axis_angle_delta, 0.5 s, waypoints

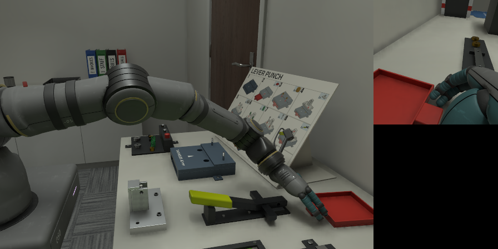R 706 -23 19, 64 -8 -77, -11 -99 1, 44, tips 13 11 104, 18 67 105, 4 68 105. Base. Camera 329 -493 385, 18 93 -31, 98 -19 -1

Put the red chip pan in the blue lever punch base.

position: 0.0 0.0 0.0; rotation: 0.12 -0.97 0.21 0.1; gripper: 3.1; thumb: 0.0 0.7 0.0; index: 0.0 -0.7 0.0; middle: 0.0 -0.7 0.0
base: 0.0 0.0 0.0
